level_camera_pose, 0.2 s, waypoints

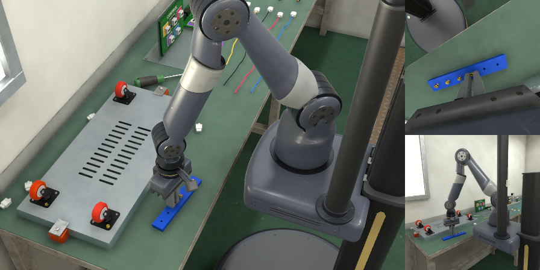R -77 1052 824, 0 100 0, -57 0 -82, 8. Base. Camera 1049, 0 70 71, 100 0 0
R481763456500600500443500418008 B500500500

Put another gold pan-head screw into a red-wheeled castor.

R481762456500600500443500418000
